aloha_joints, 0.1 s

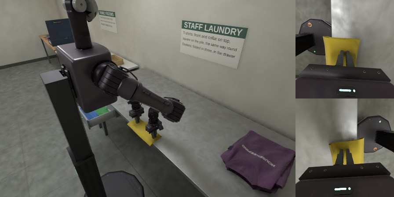R joints 51 28 -98 85 -58 -32 50, 365 -97 815, 0 0 -100, -100 0 0, 8. L joints 46 32 -90 86 -60 -35 44, 364 114 815, 0 0 -100, 100 -1 0, 7. Torso joints 901. Base. Camera -171 -787 1693, 49 69 -54, 80 -60 -4
[0.799, 0.550, -1.578, 1.497, -1.039, -0.605, 0.769, 0.07, 0.888, 0.487, -1.704, 1.480, -1.019, -0.552, 0.877, 0.07, 0.901, 0.000, 0.000, 0.000]

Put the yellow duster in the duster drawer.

[0.793, 0.552, -1.582, 1.499, -1.036, -0.607, 0.770, 0.08, 0.881, 0.493, -1.709, 1.489, -1.015, -0.558, 0.879, 0.08, 0.900, 0.000, 0.000, 0.000]
